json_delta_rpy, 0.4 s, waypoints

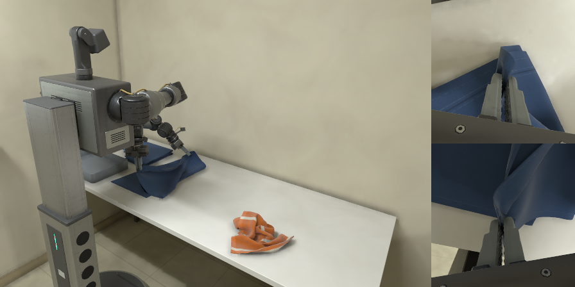R 309 0 129, 0 -6 -100, 48 -88 5, 5. L 694 -30 88, 38 -58 -73, -68 -70 20, 6. Base. Camera -720 -1119 850, 79 50 -36, 54 -84 4

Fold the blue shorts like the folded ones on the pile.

{"right": {"position": {"x": 0.2, "y": 41.6, "z": -18.9}, "rotation": {"roll": 2.4, "pitch": 0.6, "yaw": 5.9}, "grip": 0.06}, "left": {"position": {"x": 0.6, "y": 9.7, "z": -10.7}, "rotation": {"roll": -0.6, "pitch": -1.5, "yaw": -2.3}}, "base": {"forward": -0.2, "left": 0.0, "turn_left": 0.0}}
